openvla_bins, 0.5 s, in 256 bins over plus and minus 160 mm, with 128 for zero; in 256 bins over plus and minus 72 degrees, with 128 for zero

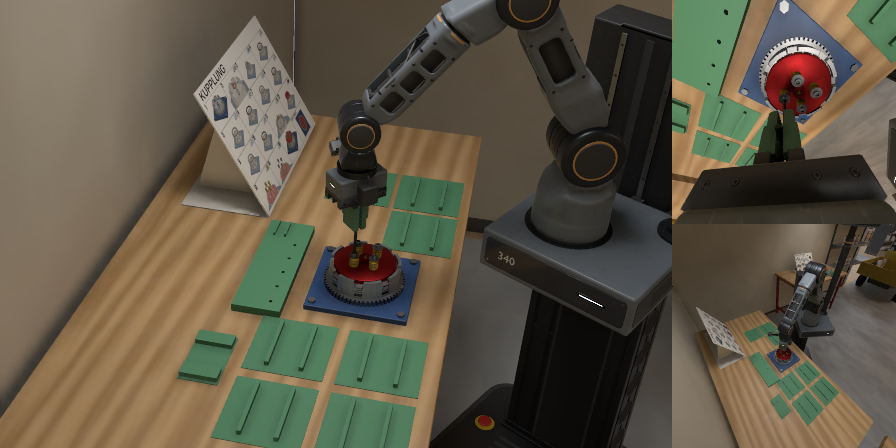R 33 -7 1668, -3 83 56, 86 -27 44, 4. Base. Camera 1088, 4 -83 -56

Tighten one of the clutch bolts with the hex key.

129 128 128 127 152 145 0 128 128 128
